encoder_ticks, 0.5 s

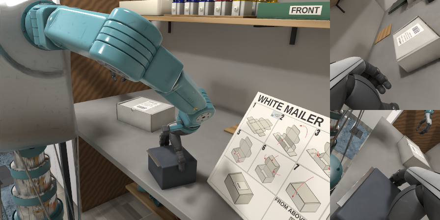R joints 96 92 -126 107 125 -43 -86, 311 -389 866, 0 1 -100, 29 96 1, 96, tips 15 -16 120, 21 114 118, 4 114 121. L joints 105 59 -124 88 -46 33 122, 528 290 948, 6 -6 -100, -53 85 -8, 30, tips 15 -24 124, 22 -69 126, 5 -70 126. Torso joints 337. Base. Camera -166 -930 1269, 60 73 -33, 78 -63 2
3144,3095,615,3269,3467,1561,1070,96,15,-16,120,21,114,118,4,114,121,3246,2716,643,3052,1521,2423,3438,30,15,-24,124,22,-69,126,5,-70,126,337,0,0,2048

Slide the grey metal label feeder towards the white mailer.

3127,3066,624,3348,3374,1622,1200,96,17,17,125,21,95,123,4,96,124,3242,2717,646,3047,1525,2426,3432,30,15,-25,124,21,-70,126,4,-71,126,337,0,0,2047
